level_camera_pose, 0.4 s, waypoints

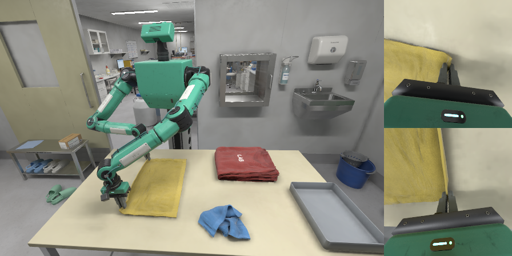R -313 654 962, 14 99 -1, -99 14 8, 4. L -346 654 587, 11 99 -1, -99 11 8, 6. Base. Camera 679, -2 42 91, 100 4 0
R422664491514599499401514508004 L414664397511599499401511508006 B500500500

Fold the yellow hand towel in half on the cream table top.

R426656490509600500401509508006 L418657396507600499401507508007
